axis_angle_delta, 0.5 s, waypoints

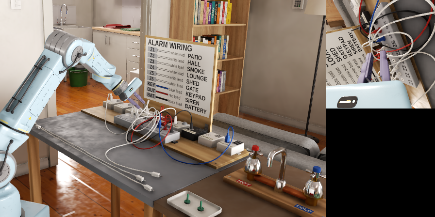R 638 -243 928, 25 -68 -69, -44 55 -71, 17. Base. Camera -759 -726 1344, 93 25 -28, 27 -96 4

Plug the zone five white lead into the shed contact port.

position: -8.2 -4.3 -0.4; rotation: 0.32 -0.51 -0.80 40.5
base: 0.0 0.0 0.0
